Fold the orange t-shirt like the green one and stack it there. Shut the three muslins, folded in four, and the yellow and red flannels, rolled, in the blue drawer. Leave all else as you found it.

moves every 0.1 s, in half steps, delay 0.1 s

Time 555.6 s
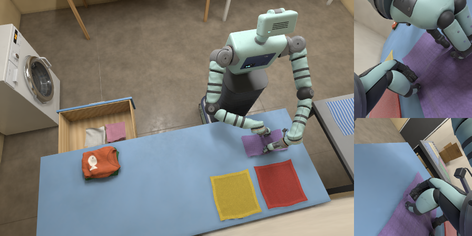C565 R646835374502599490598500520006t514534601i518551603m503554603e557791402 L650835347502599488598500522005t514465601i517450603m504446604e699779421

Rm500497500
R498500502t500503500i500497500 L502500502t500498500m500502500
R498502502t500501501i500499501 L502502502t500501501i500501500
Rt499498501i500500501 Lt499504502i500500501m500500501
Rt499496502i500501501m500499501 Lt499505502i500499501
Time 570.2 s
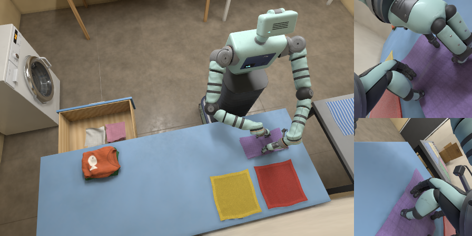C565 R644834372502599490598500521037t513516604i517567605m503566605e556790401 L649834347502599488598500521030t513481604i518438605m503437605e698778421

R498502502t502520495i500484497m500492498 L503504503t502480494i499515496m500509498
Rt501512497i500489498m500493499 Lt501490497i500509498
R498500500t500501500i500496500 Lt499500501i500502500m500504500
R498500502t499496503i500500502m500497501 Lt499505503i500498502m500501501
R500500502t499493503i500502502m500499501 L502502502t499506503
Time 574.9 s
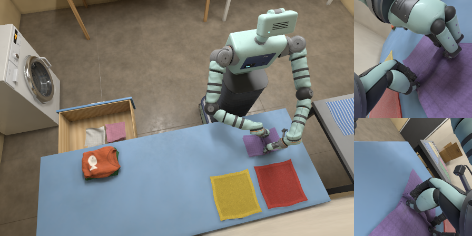C565 R644834371502600490598500521000t513535603i518547604m504547604e555789401 L649834347503599488598500521000t514464603i517452605m504453604e698778421

R499468506m500495498 L501468504t501483492
R498460508 L500460508t501482492i500514494
R500456508498500500500 L500454508500498500500m500505497
R500454508496502499500 L501454506498496500500
R498454510496502499500 L501454506498496500500
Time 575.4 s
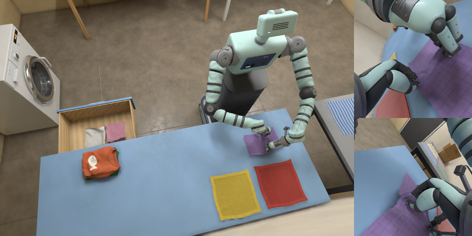C565 R643825372502599489598500520000t513536603i517548604m504546604e553785399 L649825347503599488597499522000t515464603i519452605m503453604e703775421

R498454510496502499500 L498454510498496502500i497514494
R497454512496502499500 L500454510498496502500
R499454512 L500454510
R499454512 L500454510
R499454514 L501456513
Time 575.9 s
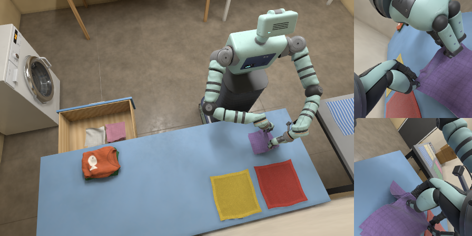C565 R643813374503599486598500519000t513536603i517547604m504547604e551778396 L649813349503599486597500525000t514464603i517452605m503453604e709770421

R499456514 L499456514
R499456516 L499454514
R500456518 L499456516
R499458522 L500458520
R498460526 L501460525
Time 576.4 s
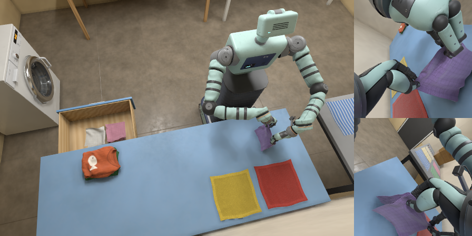C565 R643801378503599486598500519000t513536603i517547604m504547604e550771393 L649801353503599486597500525000t514464603i517452605m503453604e714765421

R498462530 L500462529
R499466533 L497466532e518478504
R500474531 L498474530
R498480528 L498480526
R497484522 L500484520
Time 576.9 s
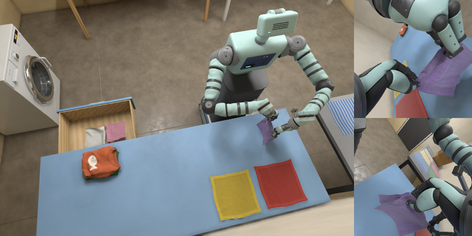C565 R643793386503599486598500519000t513536603i517547604m504547604e549766392 L648793360503599486597500525000t514464603i517452605m503453604e719760423

R499488516 L501488515
hold
hold
R499498504
hold
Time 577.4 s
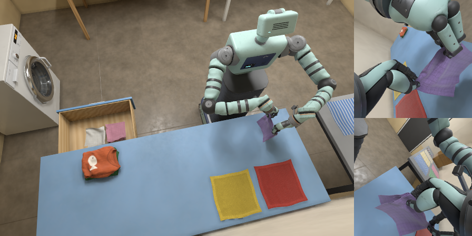C565 R642792388503599486598500519000t513536603i517547604m504547604e548766392 L648791363503599486597500525000t514464603i517452605m503453604e720759424

hold
L500496502
hold
hold
hold
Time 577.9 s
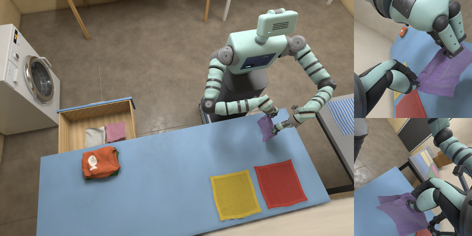C565 R642792388503599486598500519000t513536603i517547604m504547604e548766392 L648791363503599486597500525000t514464603i517452605m503453604e720759423

hold
hold
hold
hold
hold
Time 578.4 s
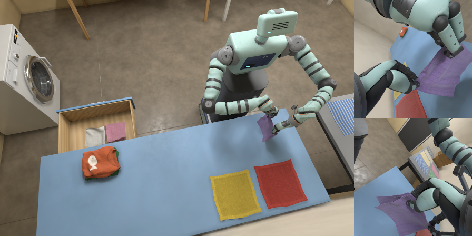C565 R642792388503599486598500519000t513536603i517547604m504547604e548766392 L648791363503599486597500525000t514464603i517452605m503453604e720759423

hold
hold
hold
hold
hold
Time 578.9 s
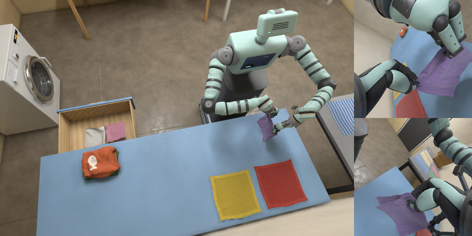C565 R642792388503599486598500519000t513536603i517547604m504547604e548766392 L648791363503599486597500525000t514464603i517452605m503453604e720759423

B499498500
B497493500
B494486500
B491479500
B488472500
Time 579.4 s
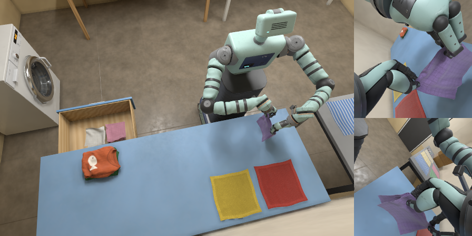C565 R637792389502599486598500519000t513536603i517547604m504547604e542766393 L643792364503599487597501525000t514464603i517452605m503453604e714759425

B486466500
B483460500
B481455500
B479451500
B477447500
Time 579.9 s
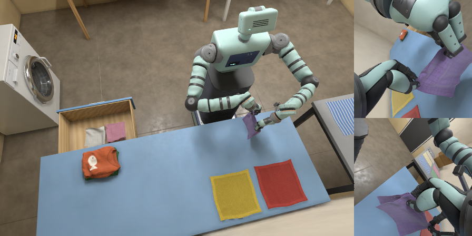C565 R612792394502599486598500519000t513536603i517547604m504547604e518766398 L618791369503599486597500525000t514464603i517452605m503453604e690759429

B476443500
B474440500
B473438500
B473436500
B473434500
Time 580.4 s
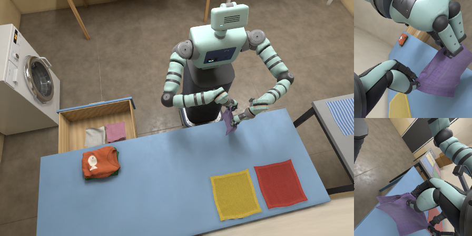C565 R576792401503599486598500519000t513536603i517547604m504547604e482766405 L582791376503599486597500525000t514464603i517452605m503453604e654759436

B472435500
B472435500
B473437499
B474439499
B475442500
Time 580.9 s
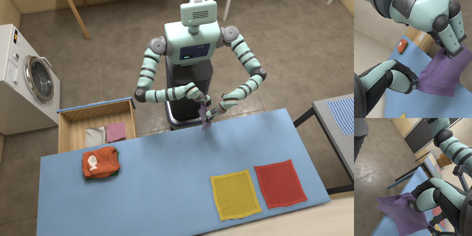C565 R538792408503599486598500519000t513536603i517547604m504547604e445766412 L544791383503599486597500525000t514464603i517452605m503453604e617759443

B477445500
B478449500
B480453500
B482458500
B485464500
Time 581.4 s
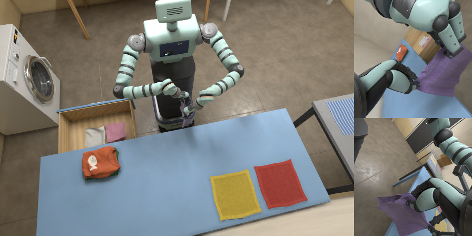C565 R509792414503599486598500519000t513536603i517547604m504547604e415766418 L514791388504599486597500525000t514464603i517452605m503453604e587759449

B487470500
B490476500
B493482500
B495489500
B498495500
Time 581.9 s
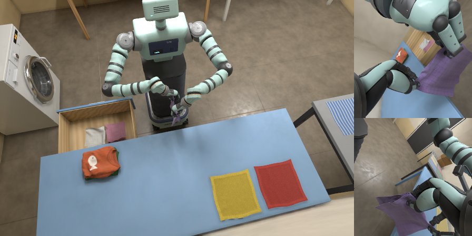C565 R496792416503599486598500519000t513536603i517547604m504547604e403766420 L502791391504599487597500525000t514464603i517452605m503453604e574759451

B499493500
B497484500
B493471501
B491460501
B489451500
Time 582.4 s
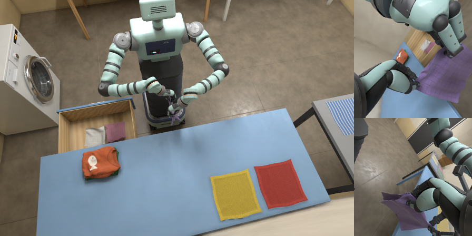C565 R485792416502599486598501519000t513536603i517547604m504547604e390766420 L491792391503599486597501525000t514464603i517452605m503453604e562759451

B488444500
B487440500
B487438501
B487439501
B487443500
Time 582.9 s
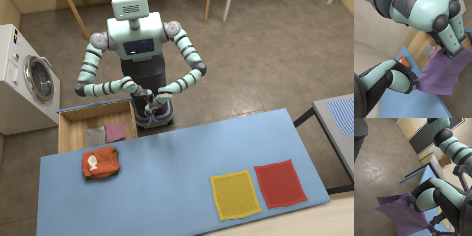C565 R451792416503599486598500519000t513536603i517547604m504547604e357766420 L457791391503599486597500525000t514464603i517452605m503453604e529759452

B488449500
B491456500
B493466500
B495478500
B498490500
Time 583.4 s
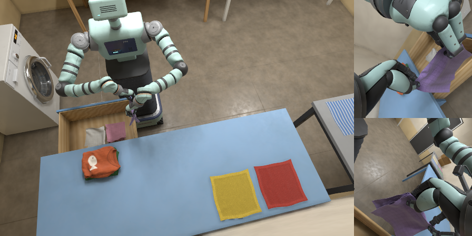C565 R428792416503599486598499519000t513536603i517547604m504547604e335766420 L434791391504599487597500525000t514464603i517452605m503453604e507759452

B500493500
B500486500
B500474500
B500462499
B501452499
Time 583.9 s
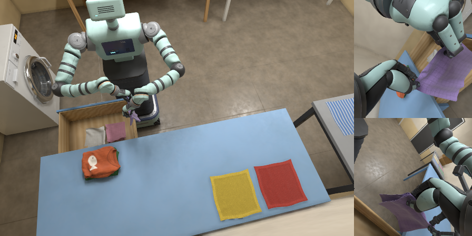C565 R419792414502599486598501519000t513536603i517547604m504547604e323766418 L425791389503599486597501525000t514464603i517452605m503453604e495759449

B501444499
B500439499
B500437499
B501437499
B501440499
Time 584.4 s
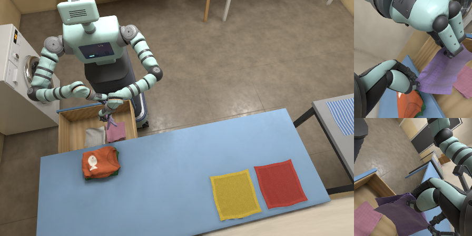C565 R385792407503599486598500518000t513536603i517547604m504547604e291766411 L391791381503599486597500525000t514464603i517452605m503453604e463759442

B501445499
B500452499
B500461499
B500472500
B500484500
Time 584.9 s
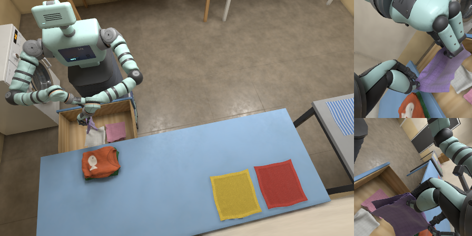C565 R360792401503599486598499518000t513536603i517547604m504547604e267766405 L366791376504599487597500525000t514464603i517452605m503453604e439759436

hold
hold
hold
hold
hold
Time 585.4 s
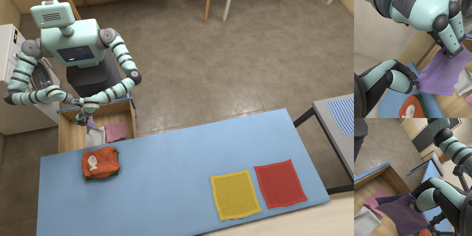C565 R360792401502599486598500518000t513536603i517547604m504547604e266766405 L366791376503599486597500525000t514464603i517452605m503453604e438759436

hold
hold
hold
hold
hold
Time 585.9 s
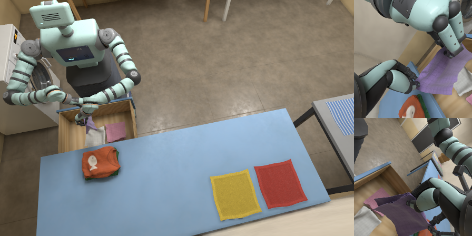C565 R360792401503599486598500518000t513536603i517547604m504547604e266766405 L365791376503599486597500525000t514464603i517452605m503453604e438759436

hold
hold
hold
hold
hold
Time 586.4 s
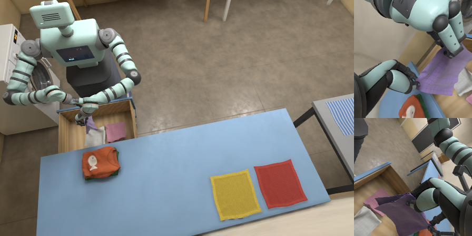C565 R359792401503599486598500518000t513536603i517547604m504547604e266766405 L365791376503599486597500525000t514464603i517452605m503453604e438759436

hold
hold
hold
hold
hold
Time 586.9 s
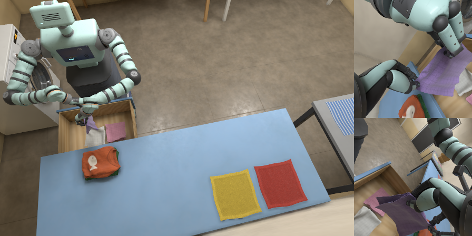C565 R359792401503599486598500518000t513536603i517547604m504547604e266766405 L365791376503599486597500525000t514464603i517452605m503453604e438759436

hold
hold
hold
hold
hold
